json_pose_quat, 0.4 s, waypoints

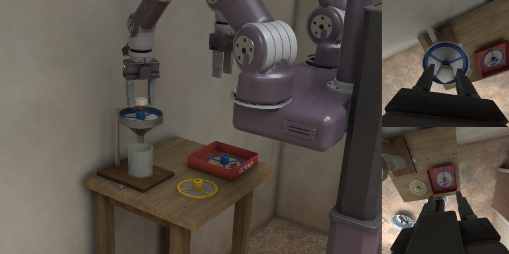R 410 -237 305, 1 0 -100, 0 -100 0, 52. L 529 14 244, 0 0 -100, -55 -83 0, 52. Base. Camera -432 1190 746, 52 -78 -36, -82 -57 4
{"right": {"position": [0.410, -0.237, 0.305], "rotation": [0.000, -1.000, 0.000, -0.004], "gripper": 0.052}, "left": {"position": [0.529, 0.014, 0.244], "rotation": [0.002, -0.957, 0.289, -0.001], "gripper": 0.052}, "base": [0.000, 0.000, 0.000]}

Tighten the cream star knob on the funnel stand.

{"right": {"position": [0.409, -0.238, 0.305], "rotation": [-0.001, -1.000, 0.000, 0.000]}, "left": {"rotation": [0.002, -0.944, 0.330, -0.001], "gripper": 0.012}}
